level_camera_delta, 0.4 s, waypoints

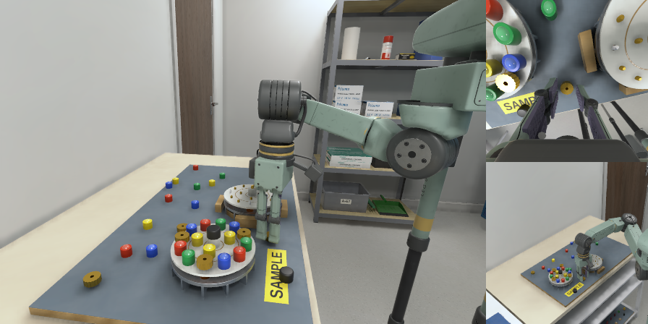R 63 268 453, 0 100 0, 40 0 92, 33. Base. Camera 315, 1 28 96, 100 -2 0

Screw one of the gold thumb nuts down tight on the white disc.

R500505500500500500500 B500500500
